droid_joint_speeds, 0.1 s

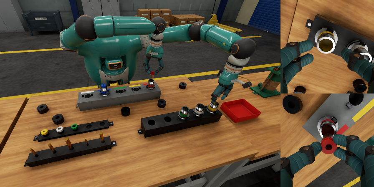R joints 142 13 -79 76 -64 88 46, 347 195 166, 0 0 -100, -67 -74 0, 16, tips 0 -16 145, 12 17 146, -12 17 147. L joints 123 74 -97 58 -70 92 -61, 601 428 141, 0 0 -100, 35 -94 0, 42, tips 0 30 146, 12 -29 146, -12 -29 147. Torso joints 409. Base. Camera 969 -61 549, -74 22 -63, 26 96 3

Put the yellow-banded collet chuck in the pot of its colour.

[-0.08, 0.03, -0.06, 0.13, -0.07, -0.10, 0.04, 0.99, 0.000, 0.000, 0.000, 0.000, 0.000, 0.000, 0.000, 0.000, 0.000, -0.16, 0.02, 0.01, 0.11, -0.01, -0.19, 0.04, 0.67, 0.000, 0.000, 0.000, 0.000, 0.000, 0.000, 0.000, 0.000, 0.000, 0.000, 0.000, 0.000, 0.00]
